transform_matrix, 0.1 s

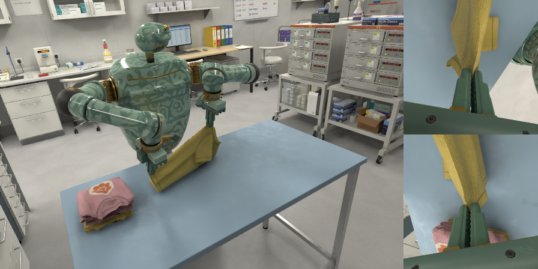R 530 -209 111, -35 -1 -94, 92 21 -34, 3. L 461 83 182, -22 0 -98, -95 -21 21, 4. Base. Camera 1301 -435 606, -78 45 -43, 52 85 -7
right matrix: -0.202 0.915 -0.348 0.530 0.977 0.213 -0.007 -0.209 0.068 -0.341 -0.937 0.111; gripper: 0.003
left matrix: 0.206 -0.954 -0.216 0.461 -0.977 -0.212 0.004 0.083 -0.050 0.210 -0.976 0.182; gripper: 0.004
base: 0.000 0.000 0.000

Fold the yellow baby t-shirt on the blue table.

right matrix: -0.194 0.917 -0.349 0.531 0.979 0.205 -0.003 -0.208 0.068 -0.342 -0.937 0.110; gripper: 0.001
left matrix: 0.198 -0.957 -0.212 0.462 -0.979 -0.202 -0.001 0.085 -0.042 0.208 -0.977 0.178; gripper: 0.000
